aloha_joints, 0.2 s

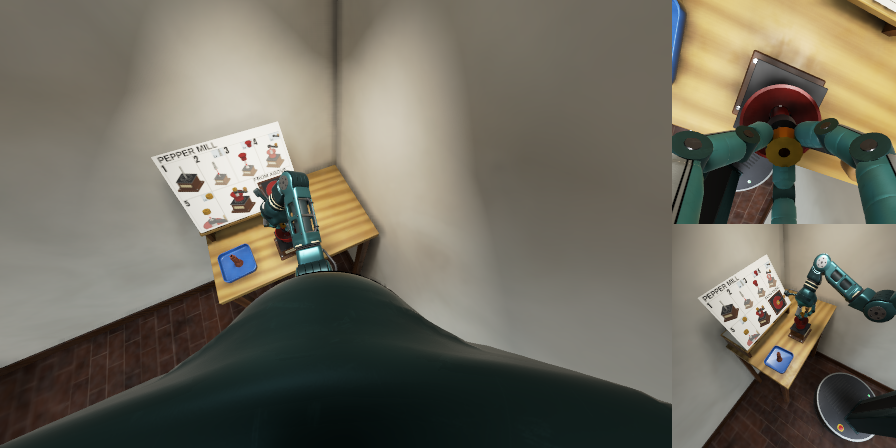R joints -10 25 87 42 -104 97, 516 151 172, 12 3 -99, 24 -97 0, 21, tips 0 -19 152, 16 9 152, -16 10 152. Torso joints 836. Base. Camera 97 -5 874, 50 -4 -87, -8 -100 0
[-0.175, 0.439, 1.510, 0.728, -1.809, 1.691, 0.14, 0.000, -0.019, 0.152, 0.016, 0.009, 0.152, -0.016, 0.010, 0.152, 0.836, 0.000, 0.000, 0.000]

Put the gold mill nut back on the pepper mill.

[-0.181, 0.459, 1.477, 0.714, -1.780, 1.784, 0.04, 0.000, -0.004, 0.145, -0.006, 0.000, 0.140, 0.005, -0.002, 0.140, 0.836, 0.000, 0.000, 0.000]
